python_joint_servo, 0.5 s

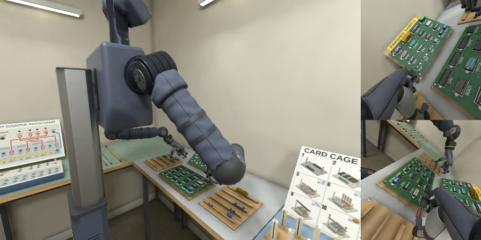R joints 21 35 -43 86 75 -65 -70, 431 -151 41, 0 0 -100, -2 100 0, 18, tips 17 23 107, 17 69 108, 7 44 67, -10 41 60, -21 40 54. L joints 0 26 -21 99 27 -53 -4, 464 190 40, 0 -1 -100, -90 44 0, 36, tips 15 -12 112, 15 -82 113, 6 -44 74, -10 -41 66, -22 -39 60. Torso joints 861. Base. Camera -169 -650 506, 60 78 -18, 79 -61 0
right.servo_j([0.367, 0.610, -0.752, 1.493, 1.312, -1.131, -1.228])
right.gripper.move(0.018)
right.move_thumb(0.017, 0.023, 0.107)
right.move_index(0.017, 0.069, 0.108)
right.move_middle(0.007, 0.044, 0.067)
right.move_ring(-0.010, 0.041, 0.060)
right.move_little(-0.021, 0.040, 0.054)
left.servo_j([0.006, 0.460, -0.373, 1.731, 0.476, -0.917, -0.070])
left.gripper.move(0.036)
left.move_thumb(0.015, -0.012, 0.112)
left.move_index(0.015, -0.082, 0.113)
left.move_middle(0.006, -0.044, 0.074)
left.move_ring(-0.010, -0.041, 0.066)
left.move_little(-0.022, -0.039, 0.060)
torso.move(0.861)
base.move(0.000, 0.000, 0.000)

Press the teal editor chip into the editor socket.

right.servo_j([0.414, 0.324, -0.906, 1.489, 1.025, -1.087, -0.925])
right.gripper.move(0.003)
right.move_thumb(0.017, 0.025, 0.106)
right.move_index(0.017, 0.066, 0.107)
right.move_ring(-0.010, 0.041, 0.059)
left.servo_j([0.019, 0.004, -0.052, 1.644, -0.433, -1.183, 0.782])
left.move_ring(-0.010, -0.041, 0.065)
left.move_little(-0.021, -0.039, 0.059)
